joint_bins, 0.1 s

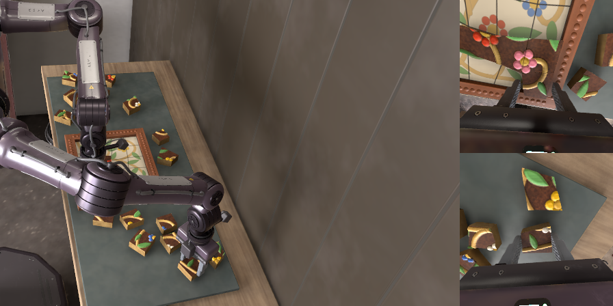R joints 96 51 -124 71 -63 13 -92, 534 -416 39, 0 0 -100, 41 -91 0, 53. L joints 94 -7 -113 96 -66 1 16, 338 -91 51, 0 0 -100, 6 -100 0, 58. Torso joints 787. Base. Camera 96 -1156 1245, 40 63 -67, 91 -38 18

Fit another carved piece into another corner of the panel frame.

130 129 128 129 126 128 128 100 130 129 130 130 127 129 129 134 128 128 128 128
